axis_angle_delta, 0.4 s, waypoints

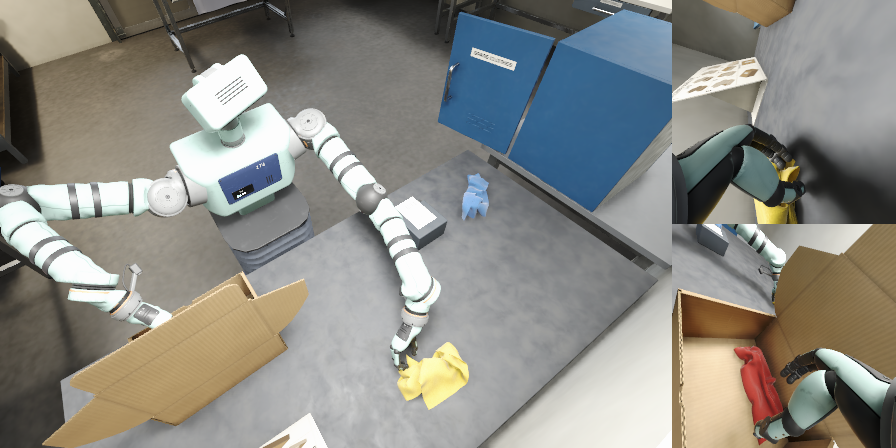R 408 -353 172, 0 0 -100, 84 55 0, 59, tips 13 3 105, 18 75 105, 3 75 105. L 741 98 18, 45 6 -89, -14 99 0, 27, tips 13 -20 104, 18 -59 105, 4 -59 105. Base. Camera 884 -138 925, -54 28 -79, 54 84 -7

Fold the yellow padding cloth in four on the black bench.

right position: 0.0 0.0 0.0; gripper: 6.0; thumb: 0.0 0.0 0.0; index: 0.0 0.0 0.0; middle: 0.0 0.0 0.0
left position: 0.1 0.0 -0.1; rotation: 0.75 -0.45 0.48 0.1; gripper: 2.7; thumb: 0.0 0.0 0.0; index: 0.0 0.0 0.0; middle: 0.0 0.0 0.0
base: 0.0 0.0 0.0
